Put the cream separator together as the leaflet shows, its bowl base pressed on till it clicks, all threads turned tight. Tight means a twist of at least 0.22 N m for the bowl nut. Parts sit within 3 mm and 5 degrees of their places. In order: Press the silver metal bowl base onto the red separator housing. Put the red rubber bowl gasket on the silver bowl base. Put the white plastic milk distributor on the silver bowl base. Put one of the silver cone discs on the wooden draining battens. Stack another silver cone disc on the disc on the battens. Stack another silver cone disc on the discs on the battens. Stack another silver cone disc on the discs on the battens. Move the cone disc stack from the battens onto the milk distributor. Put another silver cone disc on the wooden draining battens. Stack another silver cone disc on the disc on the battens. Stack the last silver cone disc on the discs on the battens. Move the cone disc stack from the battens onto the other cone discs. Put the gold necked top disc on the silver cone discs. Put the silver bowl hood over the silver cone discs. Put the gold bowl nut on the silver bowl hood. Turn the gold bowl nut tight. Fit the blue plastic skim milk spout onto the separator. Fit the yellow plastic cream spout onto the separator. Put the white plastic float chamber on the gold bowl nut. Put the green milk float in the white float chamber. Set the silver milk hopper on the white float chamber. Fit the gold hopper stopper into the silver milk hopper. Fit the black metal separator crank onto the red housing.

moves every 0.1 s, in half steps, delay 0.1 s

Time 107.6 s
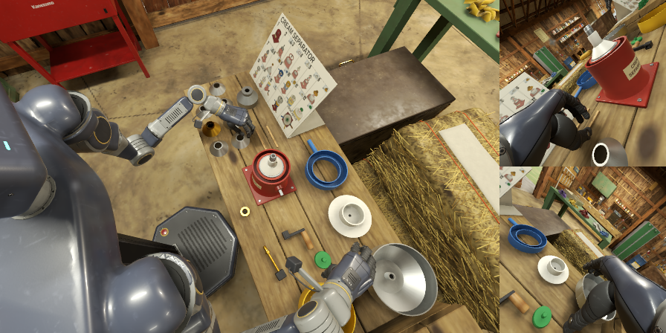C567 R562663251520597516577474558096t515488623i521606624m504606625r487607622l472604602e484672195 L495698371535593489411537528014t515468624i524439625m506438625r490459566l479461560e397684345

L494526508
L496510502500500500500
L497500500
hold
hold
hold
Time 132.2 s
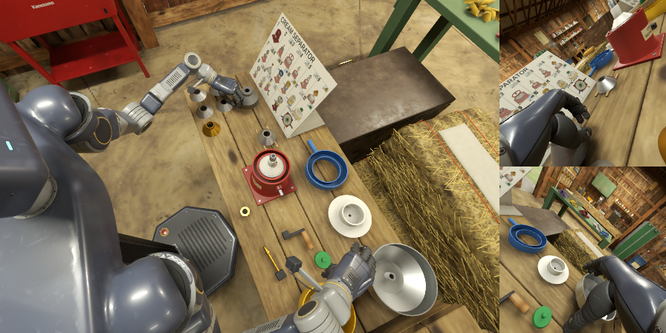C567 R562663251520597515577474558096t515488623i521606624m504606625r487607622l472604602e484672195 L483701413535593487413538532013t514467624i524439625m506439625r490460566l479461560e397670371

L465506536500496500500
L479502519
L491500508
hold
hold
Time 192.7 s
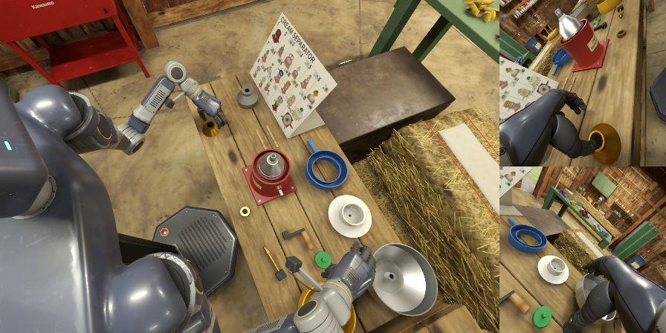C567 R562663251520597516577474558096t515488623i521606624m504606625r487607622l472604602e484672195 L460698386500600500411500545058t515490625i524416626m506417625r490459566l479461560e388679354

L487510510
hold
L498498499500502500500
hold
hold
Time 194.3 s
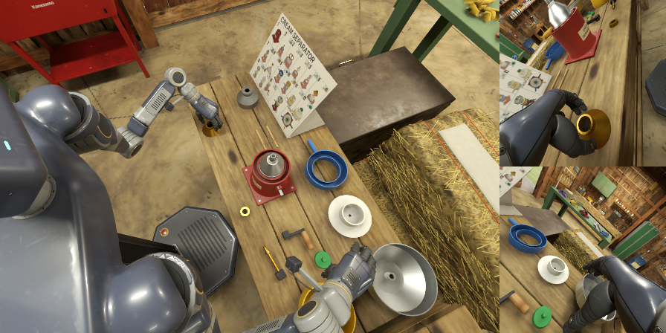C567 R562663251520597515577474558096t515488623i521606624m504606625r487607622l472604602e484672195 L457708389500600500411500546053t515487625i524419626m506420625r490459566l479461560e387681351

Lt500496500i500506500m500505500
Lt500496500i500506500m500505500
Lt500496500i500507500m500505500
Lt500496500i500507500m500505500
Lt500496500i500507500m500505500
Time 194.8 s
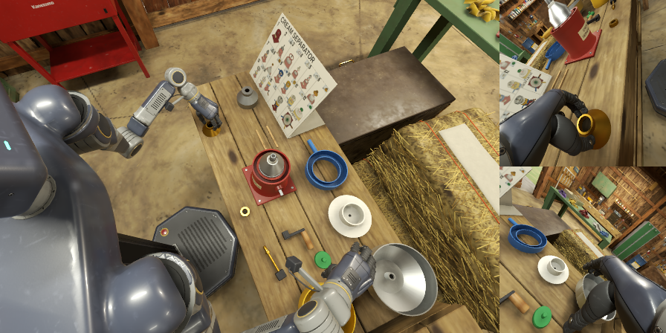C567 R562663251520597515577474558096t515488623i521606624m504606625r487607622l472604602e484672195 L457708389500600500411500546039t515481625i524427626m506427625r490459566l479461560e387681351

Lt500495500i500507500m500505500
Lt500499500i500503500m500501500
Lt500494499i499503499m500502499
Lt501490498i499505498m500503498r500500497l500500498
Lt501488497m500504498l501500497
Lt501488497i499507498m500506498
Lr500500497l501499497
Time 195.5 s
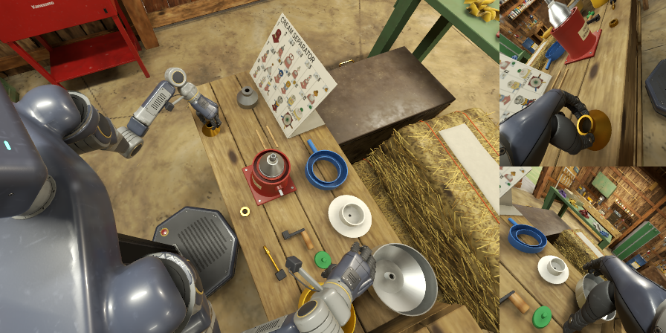C567 R562663251520597515577474558096t515488623i521606624m504606625r487607622l472604602e484672195 L457708389500600500411500546031t515478624i524433626m506431625r490459564l479461558e387681351

Lt501489498m500506499
Lr500500497l500500498
Lr500500497l500500498
L498496499
L500482497r500499497l500499498
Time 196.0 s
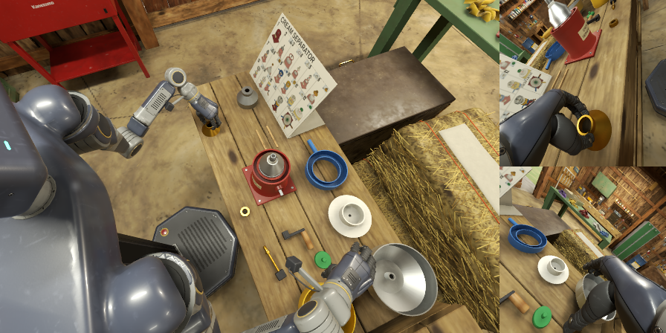C567 R562663251520597515577474558096t515488623i521606624m504606625r487607622l472604602e484672195 L457708389500600500411500546031t515478624i524433626m506432625r491459560l479461554e387681351

L504466495
L513456485
L526450472r499499499l500499499
L541444458
L552438447e520486532
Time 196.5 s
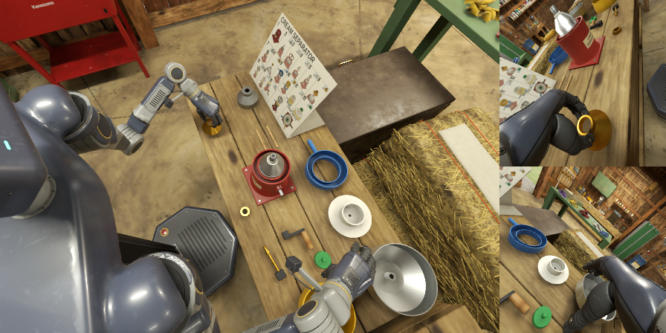C567 R561663251520597515577474558096t515488623i521606624m504606625r487607622l472604602e484672195 L460699386500600500411500546031t515478624i524433626m506432625r490458557l479459552e388679354

L558436441e524482539
L559436440
L559434440
L559434440
L560434438
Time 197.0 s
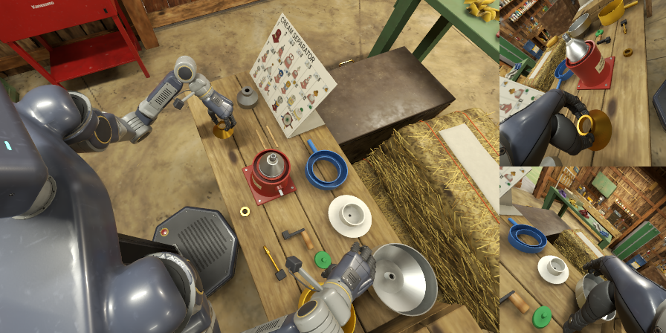C567 R562663251520597515577474558096t515488623i521606624m504606625r487607622l472604602e484672195 L476681370500600501411499547031t515478624i524433626m506432625r490458557l478459552e397674365

L560434438
L559434440
L559434440
L559434440e578442529
L560436438
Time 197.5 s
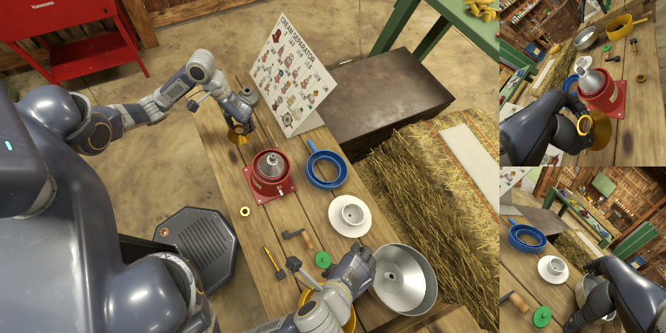C567 R562663251520597515577474558096t515488623i521606624m504606625r487607622l472604602e484672195 L494663353499600501411499546031t515478624i524433626m506432625r490458557l478459552e416663376

L563440438
L564448437
L564466434
L563484435
L547510451
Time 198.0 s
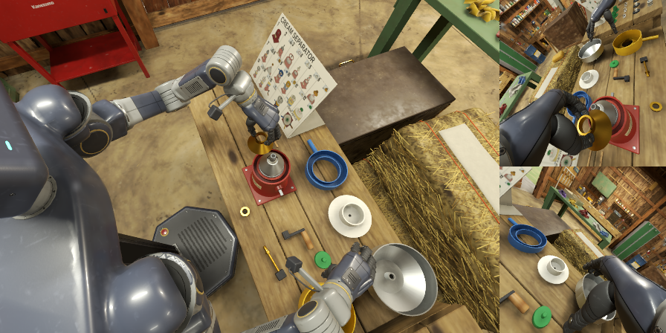C567 R562663251520597515577474558096t515488623i521606624m504606625r487607622l472604602e484672195 L512649336499600500411499546031t515478624i524433626m506432625r490458557l478459552e439648376

L529530469
L512536486
L501532498e488516498
L496520502
hold
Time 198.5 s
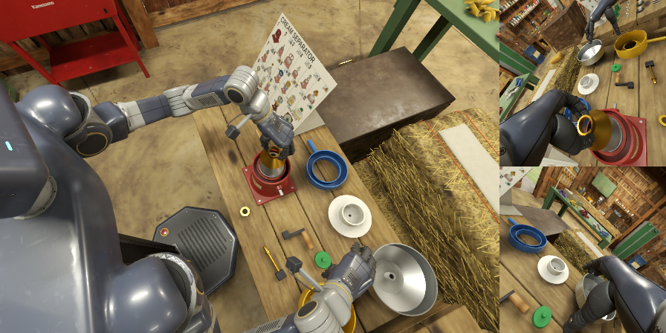C567 R562663251520597516577474558096t515488623i521606624m504606625r487607622l472604602e484672195 L520655328500600500411499546031t515478624i524433626m506432625r490458557l478459552e443649372

hold
hold
L497502500503502497500
L498508499504502495500
L497516497503500497500
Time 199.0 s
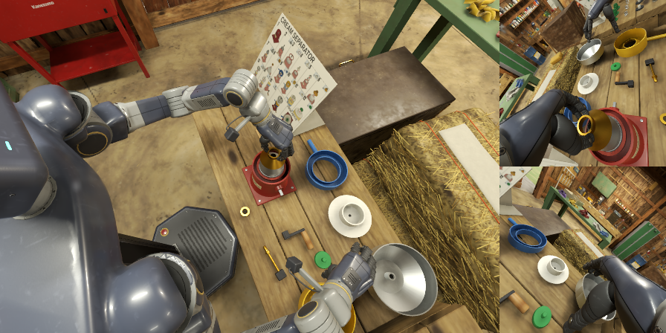C567 R562663251520597516577474558096t515488623i521606624m504606625r487607622l472604602e484672195 L520657328501600502412500547031t515478624i524433626m506432625r490458557l478459552e443650372

L496522499
L496526502
L497526500
L497524500
L497520500
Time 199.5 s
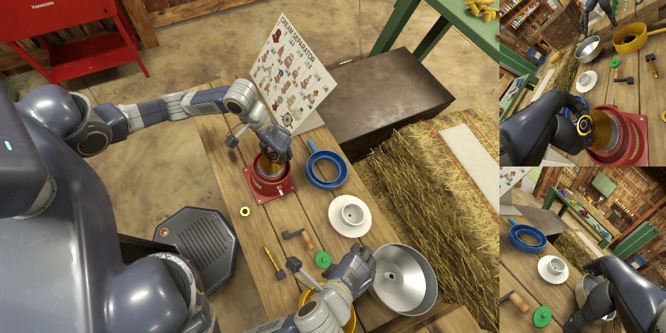C567 R562663251520597516577474558096t515488623i521606624m504606625r487607622l472604602e484672195 L520663328502600502412501547031t515478624i524433626m506432625r490458557l478459552e440654371

L497510500
hold
hold
Lt501491499i499505499m500504498r500499499
Lt500497500i500502500m500502500
Lt500501500i500499500m500499500r500501500
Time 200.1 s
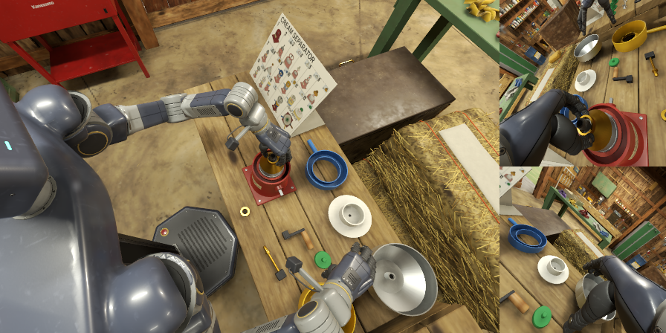C567 R562663251520597516577474558096t515488623i521606624m504606625r487607622l472604602e484672195 L520666328502600502412501547031t515479624i524433626m506432625r490458556l478459552e439656370

L497500500t500502500i500498500m500498500r500501500
Lt500503500i500496500m500496500
Lt500504500i500495500m500495500
Lt500506500i500491500m500492500r500501502l500501502
Lt500503500r500501506l500502505
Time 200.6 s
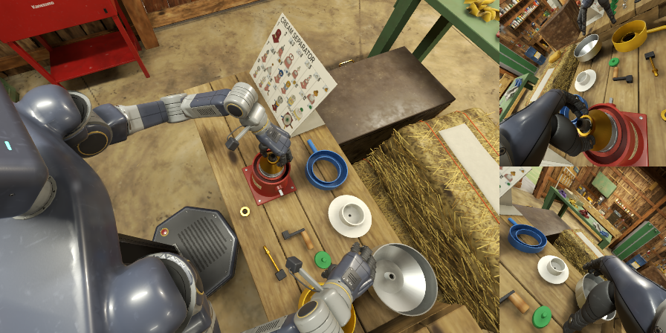C567 R562663251520597516577474558096t515488623i521606624m504606625r487607622l472604602e484672195 L520666328502600502412501547041t515483625i524428626m506427626r490458556l478459551e439656370

Lt500501500l500501504
hold
L497496500r500500502l501500502
L499482502r500500502
L498466506t500503500i500497500m500497500r500500502
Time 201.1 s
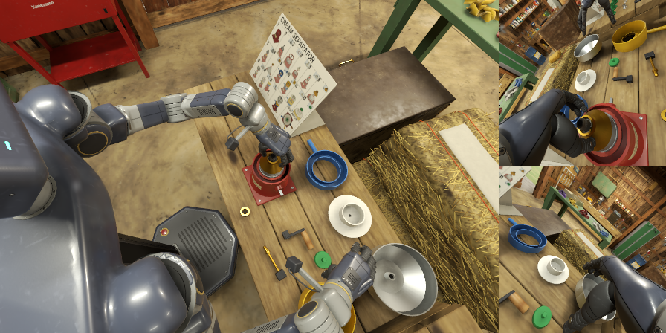C567 R562663251520597516577474558096t515488623i521606624m504606625r487607622l472604602e484672195 L520665328502600502412501547048t515485625i524422626m506422626r490459563l478460557e439656370

L492452525500496500500t500510500i499490500m500490500r500500502l500500502
L487448546500492500500r500500502
L482470571500492500500e477486527
L477500588500492500500l500500501e458504528
L475522597499486502500e449518520
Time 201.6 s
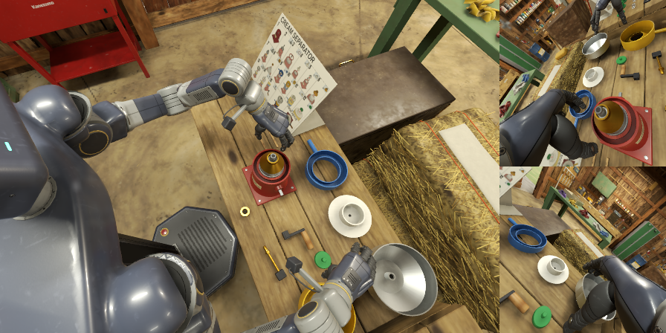C567 R562663251520597516577474558096t515488623i521606624m504606625r487607622l472604602e484672195 L517656340502600503409501542067t515495625i523412626m507412626r490459565l478461559e438651375

L477534596499482502500e447524513
L479538593500484500500
L478538591500486500500
L476538593500486500500
L476540593500486500500
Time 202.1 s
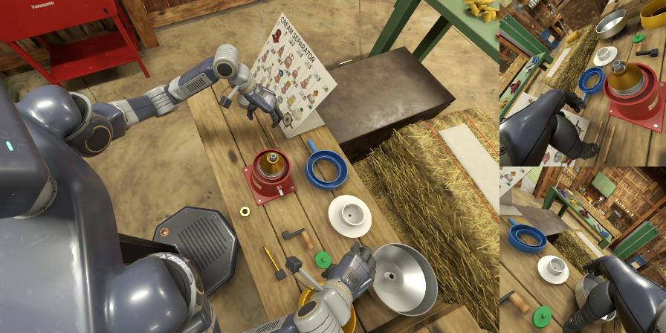C567 R562663251520597516577474558096t515488623i521606624m504606625r487607622l472604602e484672195 L512665366501600502404500529068t515495625i523412626m507412625r490459566l478461559e424657378

L478538591500486500500
L478538591500486500500
L479538593500486500500e472502505
L478540591500486500500e476498506
L478538591500486500500
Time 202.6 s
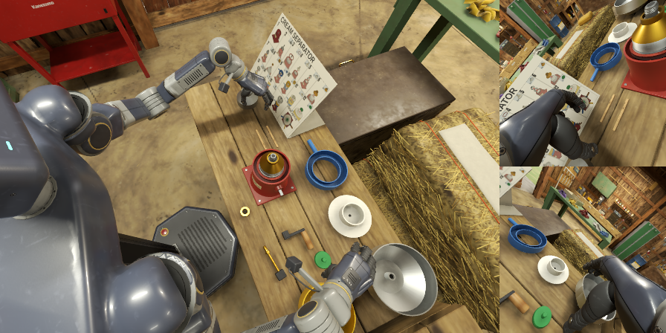C567 R562663251520597516577474558096t515488623i521606624m504606625r487607622l472604602e484672195 L506677392500600501401500516068t515495625i523412626m507412625r490459566l478461559e415660379

L478538591500486500500
L479538593500486500500
L479538590500486500500
L480534583502486501500
L482530574503488500500
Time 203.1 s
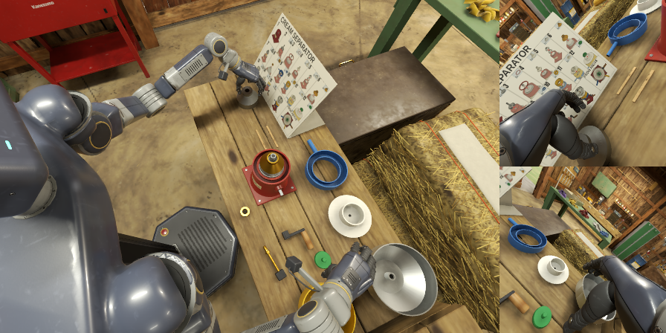C567 R562663251520597515577474558096t515488623i521606624m504606625r487607622l472604602e484672195 L500688417500600500400500502068t515495625i523412626m507412625r490459566l478461559e413658380

L486522554501492498500
L491512532500494500500
L496504515
hold
hold
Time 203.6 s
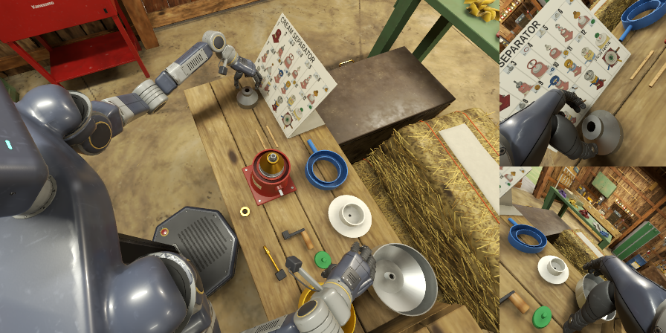C567 R562663251520597515577474558096t515488623i521606624m504606625r487607622l472604602e484672195 L498692428500600500400500496068t515495625i523412626m507412625r490459566l478461559e414656382

hold
L498514499
L498530499
L498534499
L498528499501500498500e495506496
L497516497
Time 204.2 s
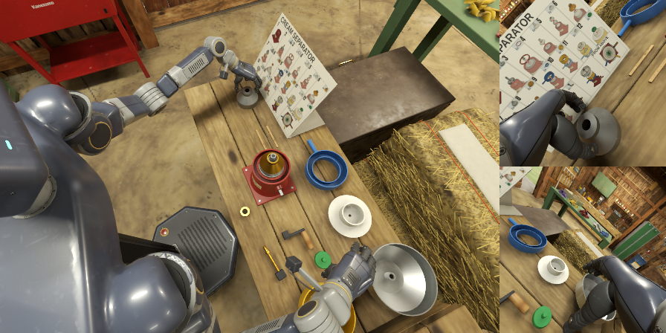C567 R562663251520597515577474558096t515488623i521606624m504606625r487607622l472604602e484672195 L498698428500600500400500496068t515495625i523412626m507412625r490459566l478461559e414657381

hold
hold
Lt500496500i500502500m500504500
Lt500495500i500503500m500505500
Lm500505500
Lt500496500i501503500m500505500
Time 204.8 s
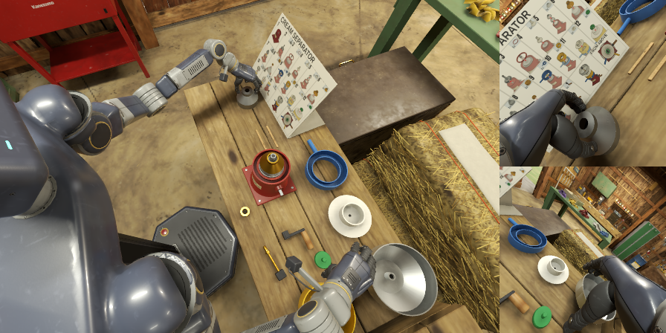C567 R562663251520597515577474558096t515488623i521606624m504606625r487607622l472604602e484672195 L498700428500600501400500496062t515491625i523414626m506416626r490459566l478461559e413658380

Lt500496500i501503500m500505500
Lt500496500i500503500m500505500
Lt500496500i500504500m500505500
Lt500496500i500505500m500505500
Lt500496500i500505500m500506500
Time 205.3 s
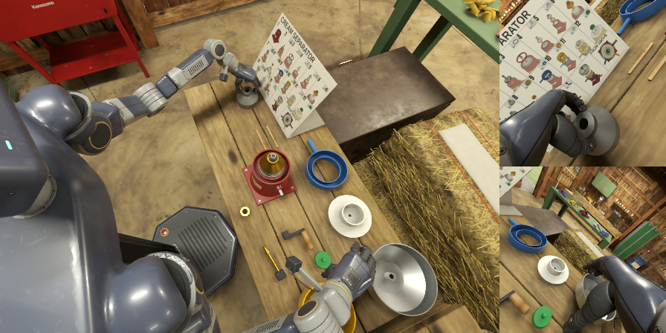C567 R562663251520597515577474558096t515488623i521606624m504606625r487607622l472604602e484672195 L498700428500600501400500496050t515486625i524419626m506423626r490459566l478461559e413658380

Lt500496500i500506500m500501500
Lt500501500i500506500
Li500506500
Lt500499499i500502499m500502499
Lt500491499i499504499m500505499r500500499l501500499
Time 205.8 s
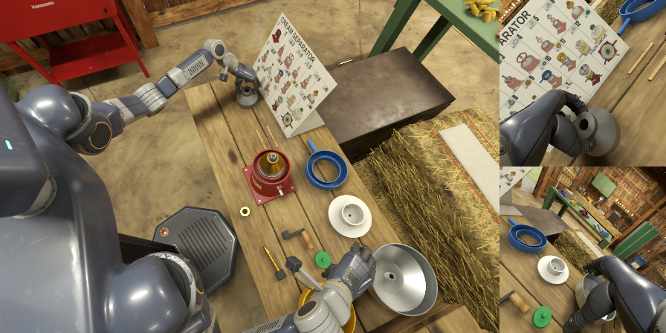C567 R562663251520597515577474558096t515488623i521606624m504606625r487607622l472604602e484672195 L498700428500600501400500496045t515485625i524426626m506424626r490459566l478461559e413658380

Lt501484498i499507499m500508498r500500497l501500497
Lt501480496i499510498m499510497
Lr500500497
Lt501480496i499511497m500510497r500500497l501500498
Li499510498l501499498
Lr500500497l500500498
Ll500500498
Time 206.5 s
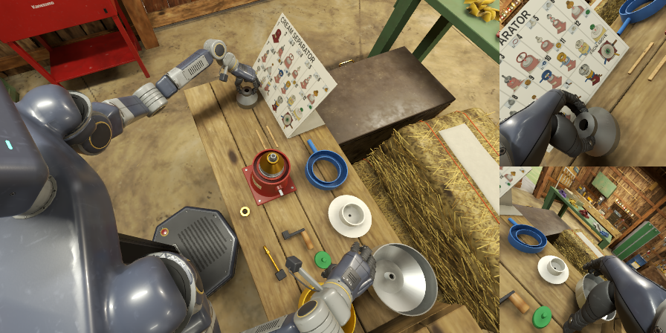C567 R562663251520597515577474558096t515488623i521606624m504606625r487607622l472604602e484672195 L498700428500600501400500496041t515483624i524428625m507426625r490460561l479460555e413658380

Lr500499497l500500498
hold
Lr500499498l500499498
L500498497
hold
Lr499499499l500499499
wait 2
L500482497
L499464492
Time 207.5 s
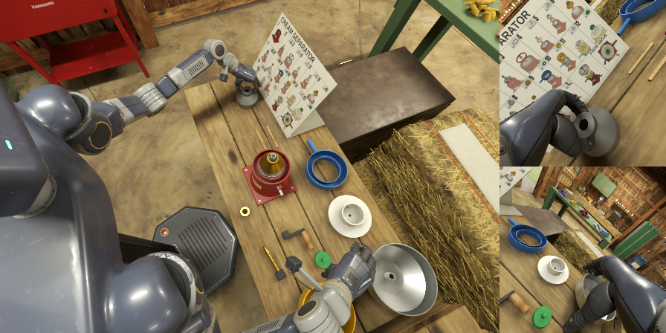C567 R562663251520597515577474558096t515488623i521606624m504606625r487607622l472604602e484672195 L498700428500600501400500496041t515483624i524428625m507426625r490458556l478458551e413658380

L503452479
L505448463
L511446441500502500500
L515444424
L518442413497502500500
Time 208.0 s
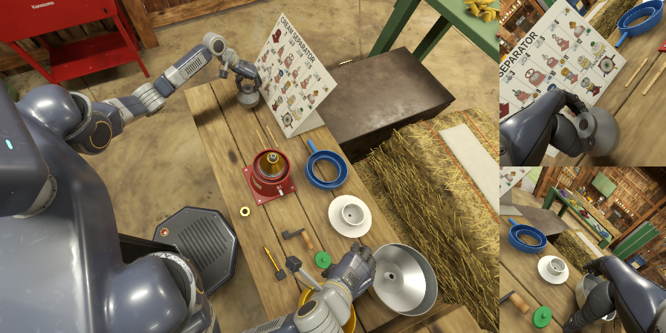C567 R561663251520597515577474558096t515488623i521606624m504606625r487607622l472604602e484672195 L500688420500600501400500497041t515483624i524428625m507426625r490458556l478458551e412658380

L518440411497504500500e506498500
L518440411e510494503
L518440413500502500500e517492504
L518438413500502500500e526488504
L517438412e530482505
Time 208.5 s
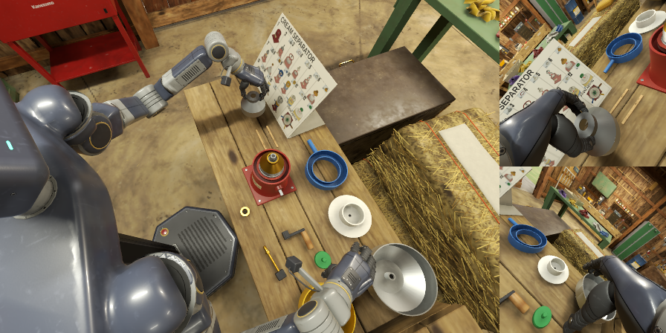C567 R562663251520597515577474558096t515488623i521606624m504606625r487607622l472604602e484672195 L505672396500600500400500499041t515483624i524428625m507426625r490458556l478458551e414659380

L518440411500502500500
L517440412500504500500
L517440412t503480496r500499499
L518440413499502502500
L518440413499502502500
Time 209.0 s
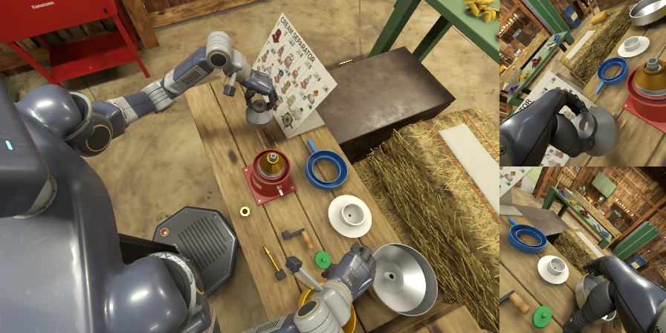C567 R562663251520597515577474558096t515488623i521606624m504606625r487607622l472604602e484672195 L510656371500600501400500501041t515483624i524428625m507426625r490458556l478458551e424653381

L517440412500504500500e559458495
L518446408e557458491
L518454405498502499500e560460482
L519468403498502499500e559470474
L518484405500502500500e556478469
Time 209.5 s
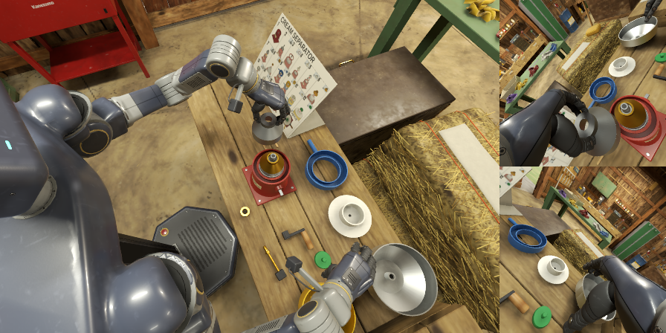C567 R562663251520597515577474558096t515488623i521606624m504606625r487607622l472604602e484672195 L516641346500600500400500503041t516483624i524427625m507426625r490457556l478458551e441642378

L515504421500502500500t500480496e540492471
L511520444
L505538470
L498548490
L496544499
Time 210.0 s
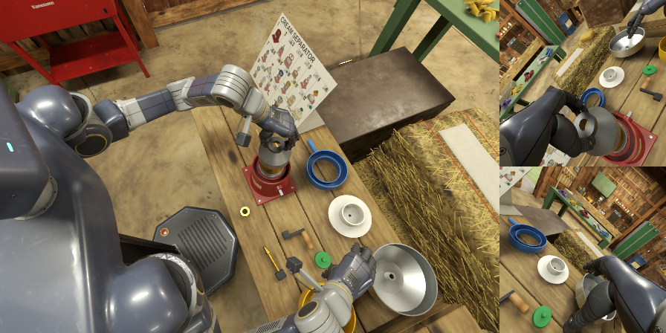C567 R562663251520597516577474558096t515488623i521606624m504606625r487607622l472604602e484672195 L520645328500600501400500504041t515483624i524428625m507426625r490457556l478458551e450641371

L496532502
L497516500
L497504500
hold
hold
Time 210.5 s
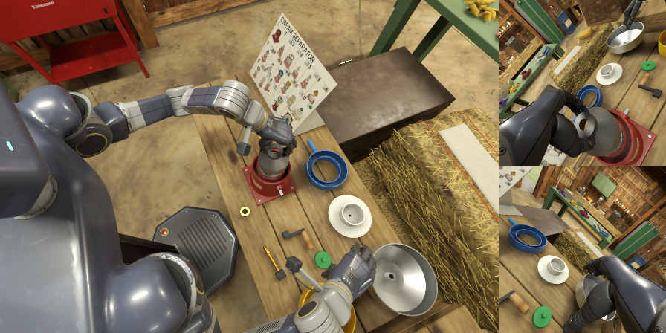C567 R562663251520597516577474558096t515488623i521606624m504606625r487607622l472604602e484672195 L520653327500600500400500505041t515483624i524428625m507426625r490457556l478458551e446647371

hold
hold
L496496502
hold
L496498502
hold
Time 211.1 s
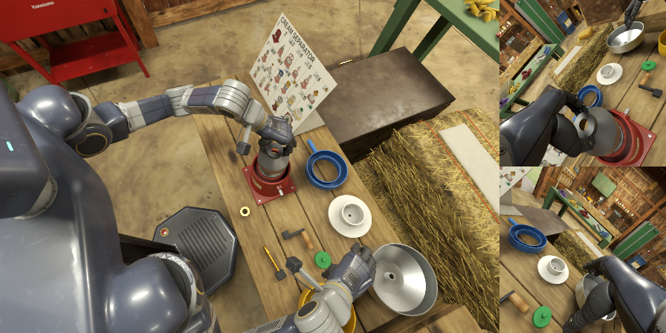C567 R562663251520597516577474558096t515488623i521606624m504606625r487607622l472604602e484672195 L520652328500600500400500505041t515483624i524428625m507426625r490457556l478458551e446647371

hold
hold
L496506499
L496518499
L494524500503502500500
L496526502
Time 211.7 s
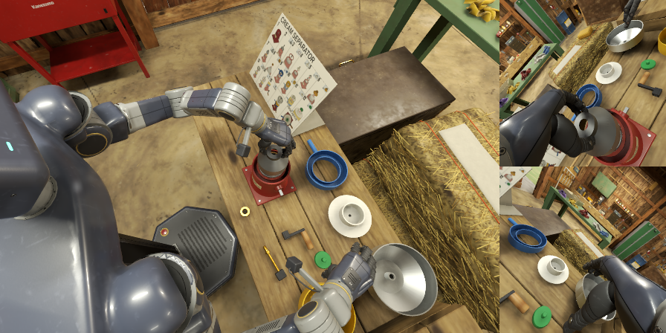C567 R562663251520597516577474558096t515488623i521606624m504606625r487607622l472604602e484672195 L520656328500600500400500505041t515483624i524428625m507426625r490457556l478458551e445649371

L497528500500500500500
L497528500
L497526500
L497522500e487510502
L497512500
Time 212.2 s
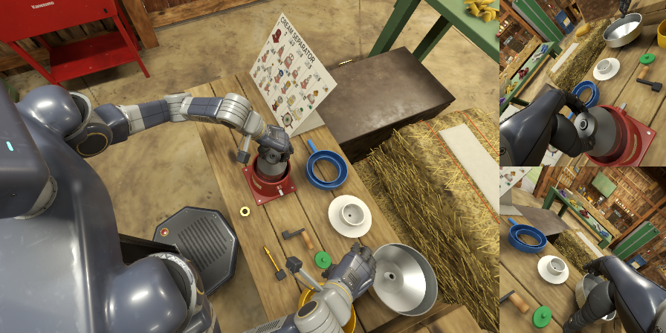C567 R562663251520597516577474558096t515488623i521606624m504606625r487607622l472604602e484672195 L520664328500600501400500505041t515483624i524428625m507426625r490457556l478458551e442654370

hold
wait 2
Rr500499500
Ri501500500m501500500r500480501l501492504
Ri502500500m502500500r501448487l503463506
Ri502500500r502437457l507439486
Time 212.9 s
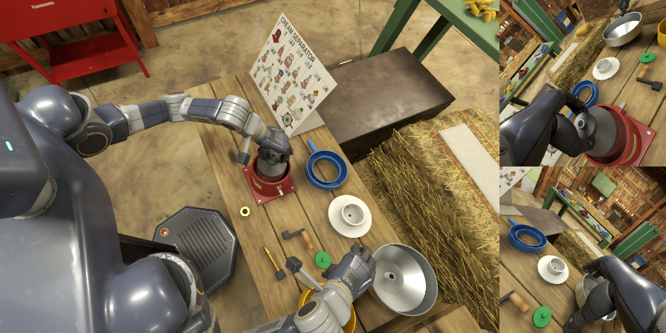C567 R562663251520597516577474558096t515488623i522605624m504606625r487594623l472599605e484672195 L520665328500600501400500505041t515483624i524428625m507426625r490457556l478458551e441654370

Rr502458447l506446460
Rr502486461l505473456
Rr501499487l501496474
Rr500500498l500500491
Rr500500498 Lt502485498i499507499m499508498
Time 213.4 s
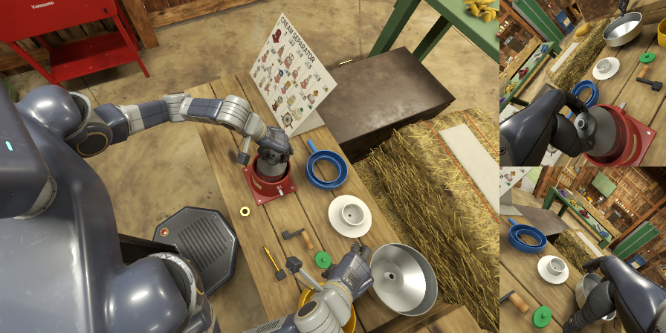C567 R562663251520597516577474558096t515488623i523606624m506606625r490540570l479539564e484672195 L520665328500600501400500505041t515483624i524428625m507426625r490457556l478458551e441654370

Rr500500498l500500498 Lt500495500i500502500m500503500
Rr500500498l500500498 Lt500501500i500499500m500499500
Rr500500498 Lt500502500i500498500m500498500
Rl500500498 Lt500503500i500497500m500497500
L497500500t500504500i500496500m500496500
Lt500507500i500491500m500492500r500502504l500502504
Rl500501499 Lt500504500r500501503l500501503
Li499494500r500502507l501502506
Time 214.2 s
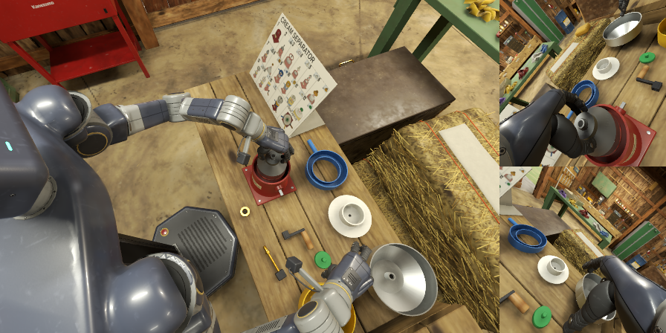C567 R562663251520597516577474558096t515488623i523606624m506606625r490540566l478538560e484672195 L520665328500600501400500505053t515489624i524421626m507420625r490458556l478459551e441654370

Lr500501504l501501504
R496498502t500504501i501493501m500496500 L497496500l500500503
R488496508500494500500t500512501i501485501m500488500e504508511 L496482502r500500502l500500502
R476494516499488502500i500486501m500488500e507514522 L493466505r500500502
R460490526497482503500t500513500i500489500m500488500e512514529 L476456522500496497500r500500502
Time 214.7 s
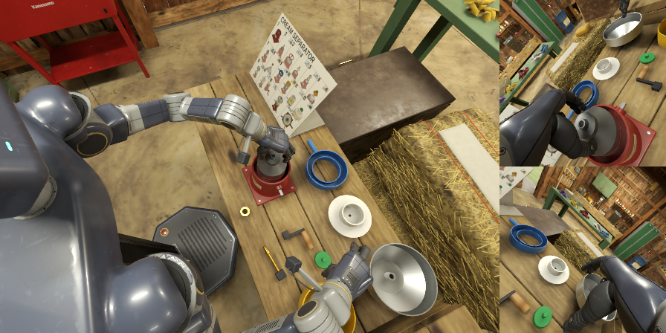C567 R561663252520597516576474560092t515493624i524598626m506602625r490540566l478539559e485673196 L520663328500600501400500505060t515491624i523416626m507416625r490460563l478460558e442653370

R445488534496474505500t500512500i500489500m500488500e513508522 L458454540501490496500r500500502l501500501
R437490541493470505500t500514500i500490500m500488500 L440470559501486496500r500500502
R431496544493466505500t500506500i500496500m500490500 L429488571500486494500
R429504547493466505500t500505500i500497500m501495500 L424502574500482494500
R429512547493466505500t500501500m500499500 L424506574502480494500e415534514
